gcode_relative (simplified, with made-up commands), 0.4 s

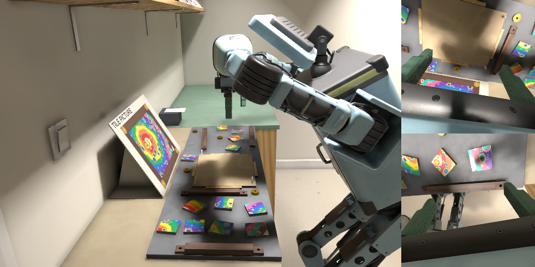R 371 -420 161, 1 27 -96, 2 -96 -27, 110. L 431 33 257, 0 0 -100, 0 100 0, 110. Base. Camera 410 1130 558, 11 -94 -33, -99 -9 -5

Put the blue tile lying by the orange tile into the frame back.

T1 G91 G1 X13.4 Y36.1 Z-7.3 A-1.2 B-0.6 C9.4 S110.0
